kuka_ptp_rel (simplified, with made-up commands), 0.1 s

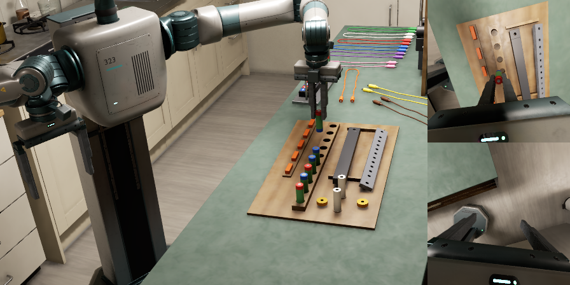R joints 125 70 -107 121 109 -98 51, 456 -393 268, 0 0 -100, 0 -100 0, 128. L joints 89 73 -86 119 -89 93 -17, 485 421 132, 0 0 -100, 89 45 0, 20. Torso joints 700. Base. Camera 1668 -799 960, -73 50 -47, 61 78 -11

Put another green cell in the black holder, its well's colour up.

L: PTP_REL {A1 -0.16, A2 3.41, A3 0.45, A4 0.83, A5 0.26, A6 0.20, A7 -2.57}
L: GRIP(0.0)
